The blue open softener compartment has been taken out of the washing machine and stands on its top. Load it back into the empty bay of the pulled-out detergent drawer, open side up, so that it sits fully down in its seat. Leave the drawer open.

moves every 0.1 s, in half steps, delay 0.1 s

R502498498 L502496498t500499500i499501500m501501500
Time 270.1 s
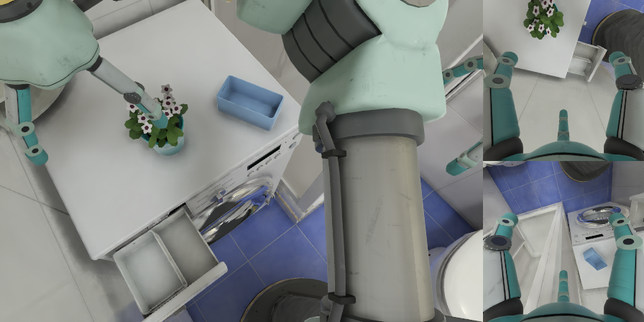C566 R583580301500600499401500515142t500418647i571541647m429541647e648525274 L455575299500600500599500485142t500582647i571459647m429459647e522536295

L504494501500504500500t500491500i492505500m508505500
L508490509502510500500t500488500i490506500m510506500
L514486518504520497500t500489500i490505500m510505500
L520484529504528497500t500492500i491505500m510505500
L526488536503536495500t500494500i490505500m510505500
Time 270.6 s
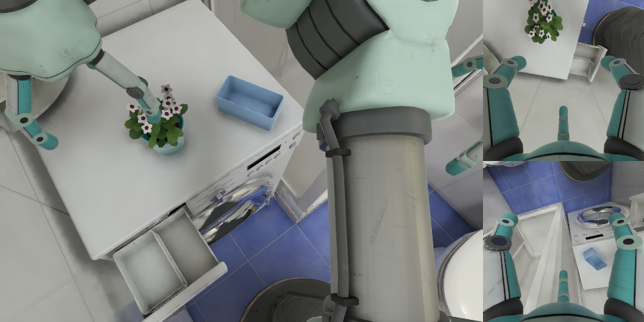C566 R583580301500600499401500515142t500418647i571541647m429541647e647525274 L458573303502600501596499472116t500567647i557467647m444467647e523533295

L531492541503540495500t500495500i491506500m509506500
L533498544505542495500t500495500i491506500m509506500
L536504546505542495500t500493500i490506500m510506500
L538512547505542495500t500492500i490505500m510506500
L540518547505542497500t500491500i490505500m510506500
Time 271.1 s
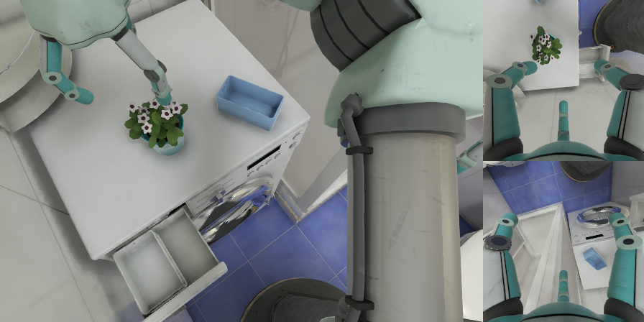C566 R583580301500600499401500515142t500418647i571541647m429541647e647525274 L465574313506600502583496445089t500558647i543475647m457475647e527531294

L542524549505540497500t500492500i490506500m510506500
L546528548505540497500t500492500i490506500m511506500
L547532550505542495500t500492500i490506500m510505500
L547536550507542494500t500489500i495503500m505503500e517520503
L549540549507542494500t500488500i496502500m503502500
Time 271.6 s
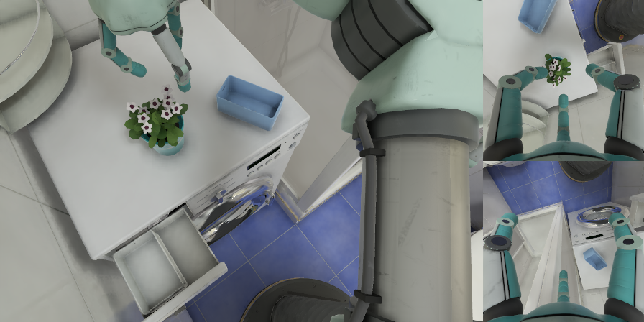C566 R583580301500600499401500515142t500418647i571541647m429541647e647525274 L475581325511599504561496421059t500544647i530483647m471483647e532534294

L549544549507542496500t500488500
L551548549505542497500t500493498i489506497m511506497
L551550549505542497500t500496500i499501500m501500500
L553552549507542496500t500499500
L551552549507542496500
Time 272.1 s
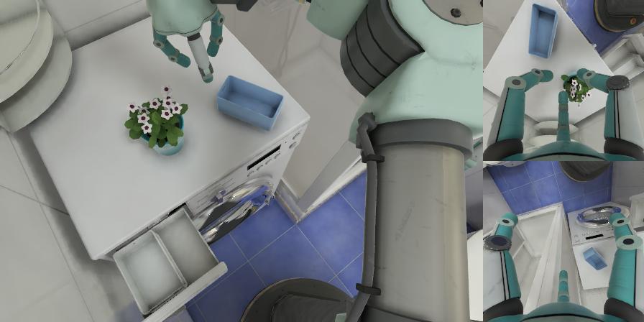C566 R583580301500600499401500515142t500418647i571541647m429541647e647525274 L488594338515599504527499404046t500532647i526485647m474485647e535542295

L553556549507540494500
L552556547507540494500
L552558547507540494500
L550558545509542496500
L550558545509542496500
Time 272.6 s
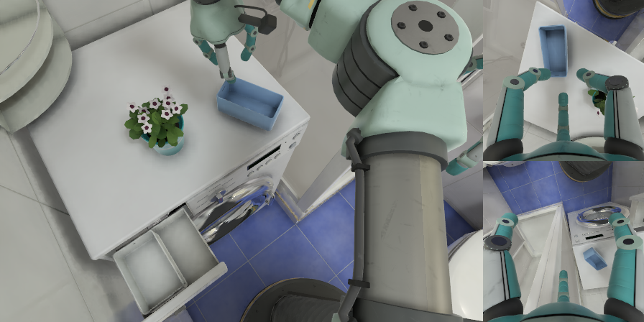C566 R583580301500600499401500515142t500418647i571541647m429541647e647525274 L499608350520598503495504400047t500532647i527484647m473484647e536551296

L550558543509542496500
L549556541507540494500
L544552538507536494500
L537544531507530496500
L529534525507524496500
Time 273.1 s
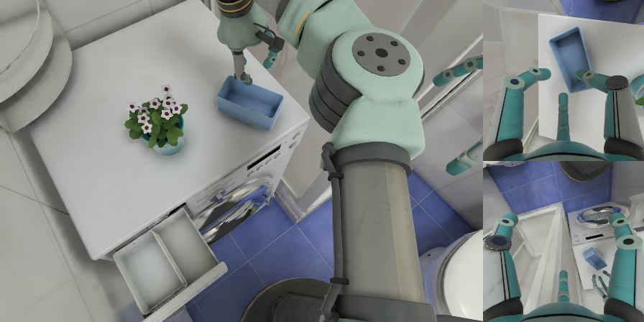C566 R583580301500600499401500515142t500418647i571541647m429541647e647525274 L509621359524597501466509406047t500532647i527484647m473484647e531560297

L524522516505520497500
L516514509504514497500
L511506502
L505502497502502500500
hold
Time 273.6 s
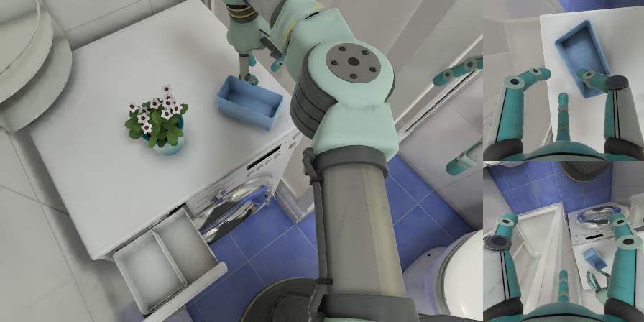C566 R583580301500600499401500515142t500418647i571541647m429541647e647525274 L512624362526597501459512409047t500532647i527484647m473484647e528562297

hold
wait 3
L503494493
L502490491
hold
hold
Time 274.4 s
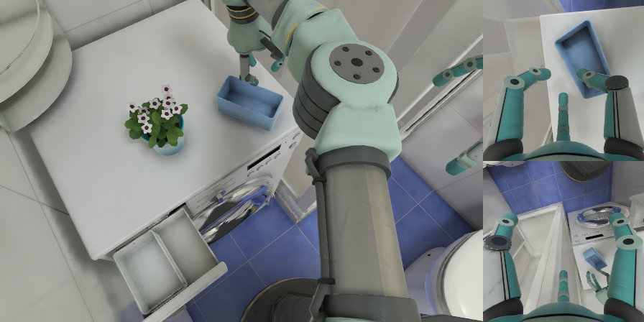C566 R583580301500600499401500515142t500418647i571541647m429541647e647525274 L512624361526597501459512410047t500532647i527484647m473484647e529562297

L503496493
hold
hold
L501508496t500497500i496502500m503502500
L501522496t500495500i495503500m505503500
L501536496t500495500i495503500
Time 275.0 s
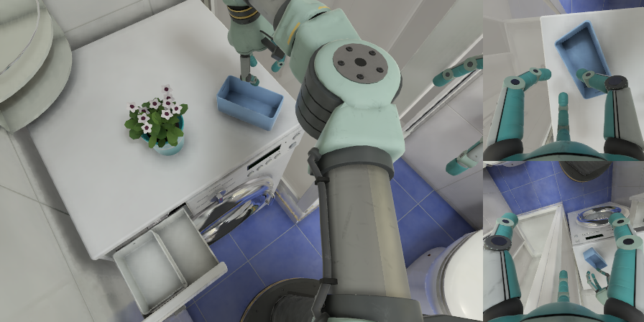C566 R583580301500600499401500515142t500418647i571541647m429541647e647525274 L513626361526597501459512409042t500529647i525486647m475485647e529563297

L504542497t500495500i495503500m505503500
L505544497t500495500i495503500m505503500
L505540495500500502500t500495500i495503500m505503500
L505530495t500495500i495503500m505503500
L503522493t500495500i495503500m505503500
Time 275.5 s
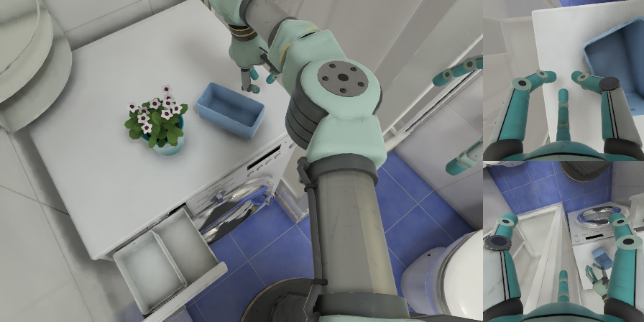C566 R583580301500600499401500515142t500418647i571541647m429541647e647525274 L513636362525597501459511409024t500521647i517491647m483490647e527569297

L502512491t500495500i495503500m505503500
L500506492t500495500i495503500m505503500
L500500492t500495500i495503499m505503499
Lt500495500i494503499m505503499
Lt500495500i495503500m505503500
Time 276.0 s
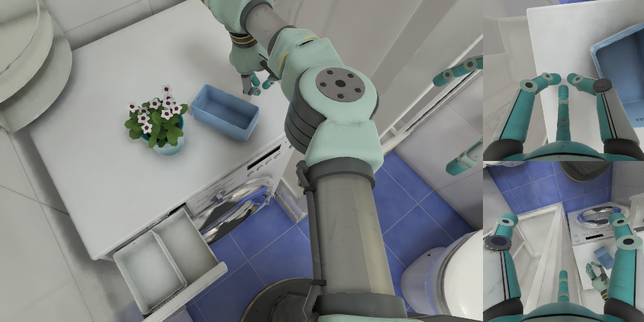C566 R583580301500600499401500515142t500418647i571541647m429541647e647525274 L513638361525597501459512409009t500514647i510494647m490494647e527571296

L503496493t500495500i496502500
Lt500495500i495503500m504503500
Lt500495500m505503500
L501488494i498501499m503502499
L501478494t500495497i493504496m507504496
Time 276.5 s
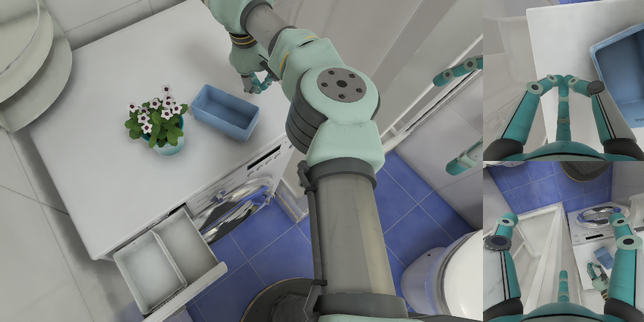C566 R583580301500600499401500515142t500418647i571541647m429541647e647525274 L513637361525597501459511409000t500508648i507496648m493496648e528570296

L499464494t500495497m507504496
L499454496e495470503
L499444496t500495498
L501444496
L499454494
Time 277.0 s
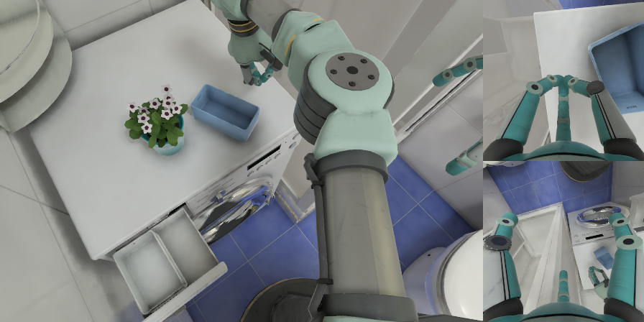C566 R583580301500600499401500515142t500418647i571541647m429541647e647525274 L513628361525597501459512410000t500508647i506497647m494496648e529564297

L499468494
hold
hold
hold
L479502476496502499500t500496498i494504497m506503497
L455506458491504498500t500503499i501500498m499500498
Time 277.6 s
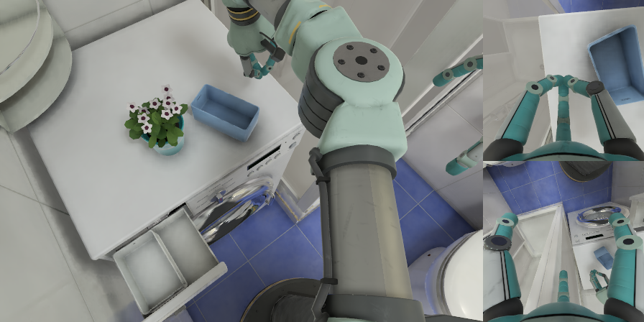C566 R583580301500600499401500515142t500418647i571541647m429541647e647525274 L511625360526597500459511410000t500508647i506497647m494496648e529562297

L435502452491506494500t500515500i513493500m487493500
L431494461493506493500t500519499i521488499m479488499
L442486475495506495500t500520500i519488500
L462486485
L484488493t500505500
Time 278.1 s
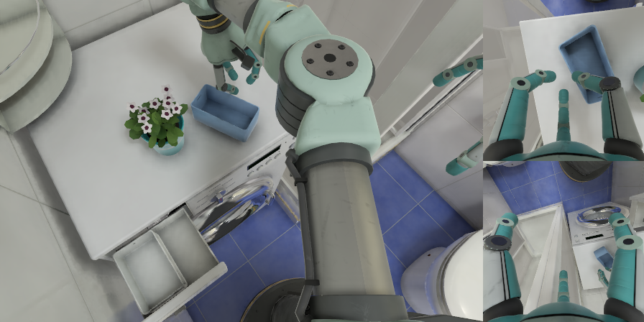C566 R582580301500600499401500515142t500418647i571541647m429541647e647525274 L498625353529595494455508411041t500529647i525486646m475486646e519561298

Li502499500
hold
L501494496502500500500
hold
hold
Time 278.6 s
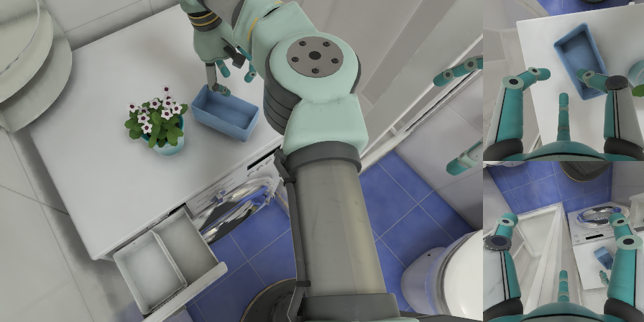C566 R583580301500600499401500515142t500418647i571541647m429541647e647525274 L497624353529595494455508411048t500532646i528484646m472485646e519561298

L503508495t500496500i497502500m503501500
L507520496t500495500i496502500m504502500
L509536496t500495500i496502500
L512540498t500495500i496502500m504502500
L509542496t500495500i496502500m504502500
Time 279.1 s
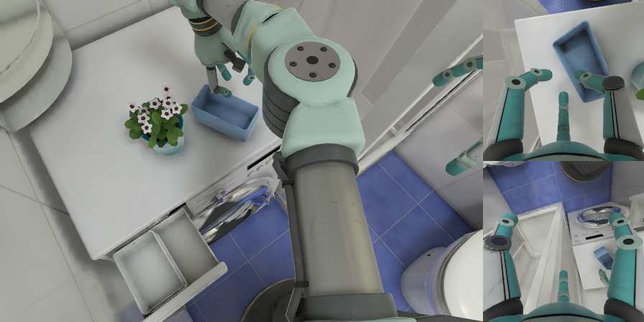C566 R583580301500600499401500515142t500418647i571541647m429541647e647525274 L498629353529595494455508411039t500526646i524486646m476486646e518565297

L509538496500500500500t500495500i496502500m504502500
L507532494t500495500i496503500m504502500
L505522493t500495500i496503500m504502500
L504512491t500495500i496503500m504502500
L502504491t500495500i496502500m504502500
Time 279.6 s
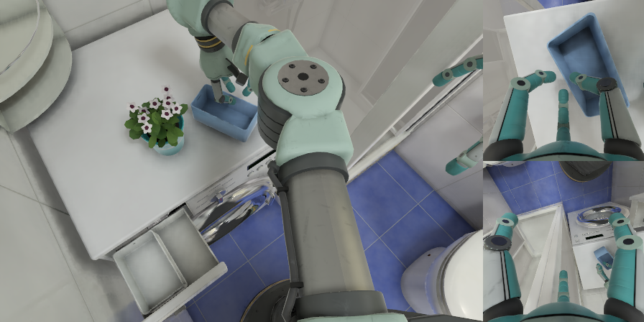C566 R583580301500600499401500515142t500418647i571541647m429541647e647525274 L499637353529595494455508411025t500518646i518490647m481489646e518569297

L503500493t500495500i496502500m504502500
L501498494t500495500i496502500m504502500
Lt500495500i496502500m504503500
Lt500495500i496502500m504503500
Lt500495500i495503500m504503500
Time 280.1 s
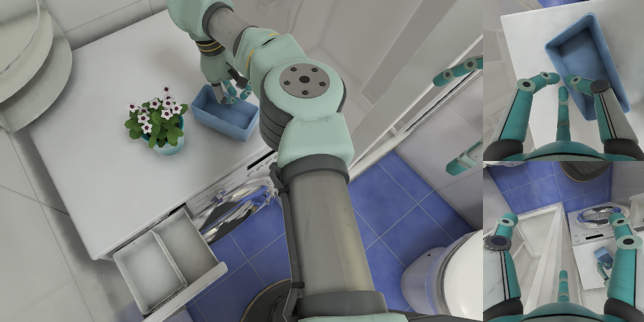C566 R583580301500600499401500515142t500418647i571541647m429541647e647525274 L499638353529595494455508411011t500511647i513492647m487493647e518570297

L503494495t500501500i495503500m504503500
L503488495i495504499m500500499
L501480496t500501499i494504499
L499466494t500498499i498502499m502501499
L499454494t500487494i487508491m514508493
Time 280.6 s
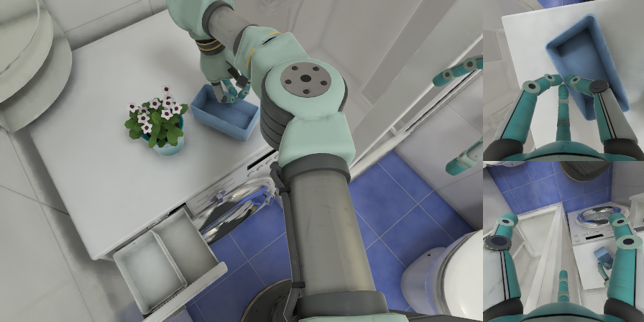C566 R583580301500600499401500515142t500418647i571541647m429541647e647525274 L499636353529595494455508411006t500512647i507495647m489494646e519568297

L499448496t500478487i476514480m525515482
L499448496t500472481i470518471m530518474
L499456496t500474482i471518473
L499470496
L501482496
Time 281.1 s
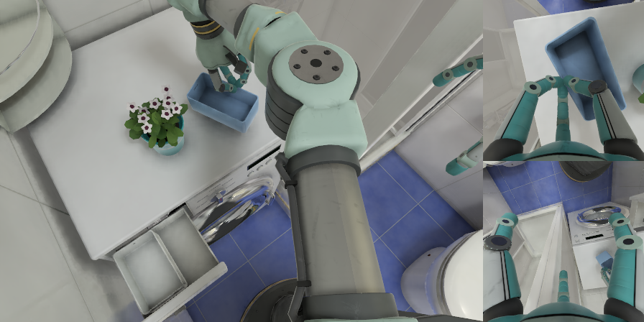C566 R583580301500600499401500515142t500418647i571541647m429541647e647525274 L498626353529595494455508411000t500508646i505496645m495495644e520562297

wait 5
L503496495
hold
hold
L524496495
L546498495498502498500
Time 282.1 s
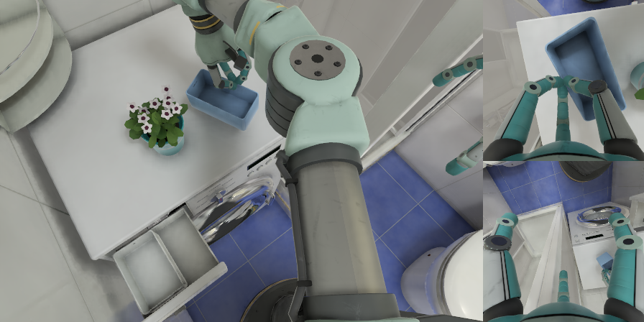C566 R583580301500600499401500515142t500418647i571541647m429541647e647525274 L498625353529595494455508411000t500508646i505496645m495495644e520562297

L570500484497502495500
L577502466496504493500
L563504438496506493500e582490494
L536504415497510495500
L501506394495512497500
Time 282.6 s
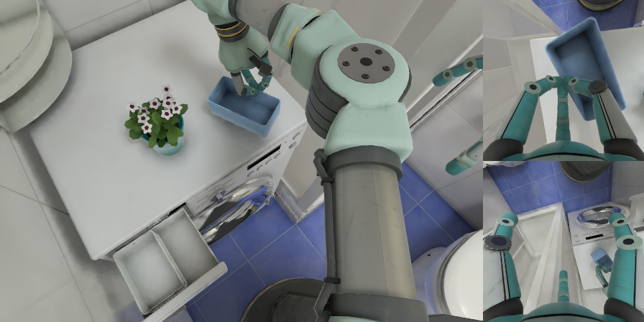C566 R583580301500600499401500515142t500418647i571541647m429541647e647526274 L512627346533594491453508412000t500508646i505496645m495495644e538560296

L478506382496514501500
L459504380496514503500
L451504381496514503500
L446504384497516505500
L444504385497516505500
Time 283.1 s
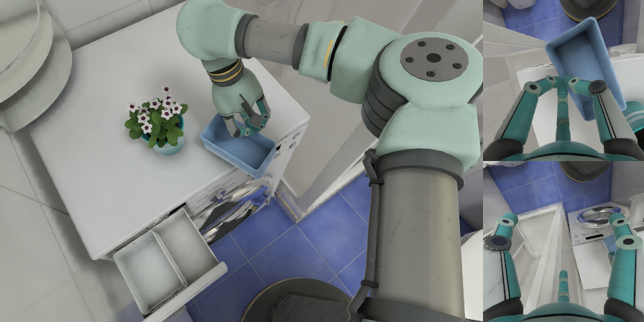C566 R583580301500600499401500515142t500418647i571541647m429541647e647525274 L505629320532594486444507417000t500508646i505496645m495495644e546556294

L442504385497518507500e490488502
L440504386497518507500
L442506387498520509500
L444504387498520511500
L450506392496522511500
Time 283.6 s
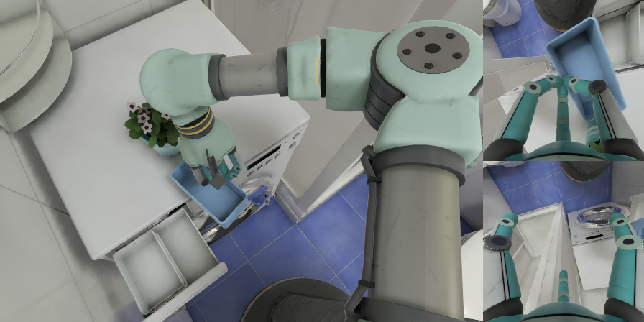C566 R583580301500600499401500515142t500418647i571541647m429541647e647526274 L490631292524595481432502427000t500508646i505496645m495495644e543554295

L458506402496522511500t500475483
L467504417496520511500
L476504433498516509500
L484502450497512507500
L491500467499508504500
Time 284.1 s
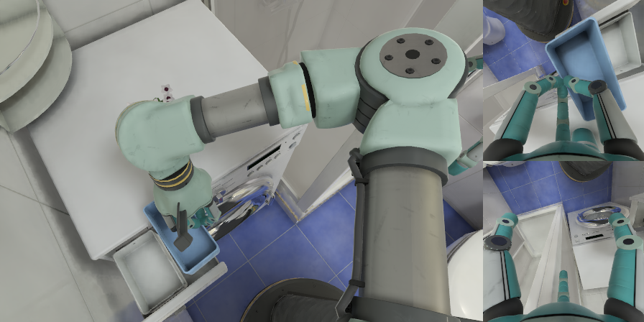C566 R583580301500600499401500515142t500418647i571541647m429541647e647526274 L483632275515596477422496437000t500508646i505496645m495495644e541558295

L496498480499506504500
hold
hold
hold
hold
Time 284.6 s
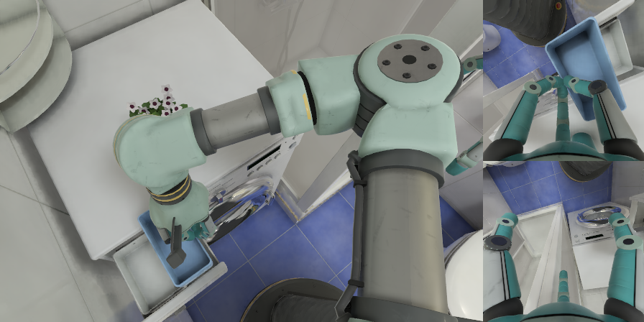C566 R583580301500600499401500515142t500418647i571541647m429541647e647526274 L481633272512596475420494440000t500508646i505496645m495495644e542558295

hold
L500498500
L500498502
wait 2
L502498498
hold
L502500498
L503508495502498498500
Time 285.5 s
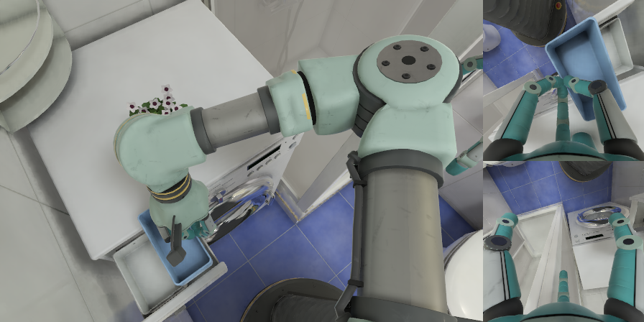C566 R583580301500600499401500515142t500418647i571541647m429541647e647526274 L481633273512596475420494440000t500508646i505496645m495495644e542559295

L505520495504498497500
L503530495
L502534498
L498532500
L498530502
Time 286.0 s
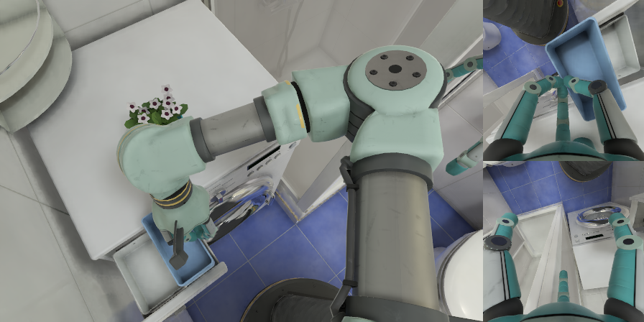C566 R583580301500600499401500515142t500418647i571541647m429541647e647526274 L481640272513596477421496439000t500508646i505496645m495495644e540564295

L498530502
L500532500
L502534498505500503500
L503536495507500505500
L505538493509500506500
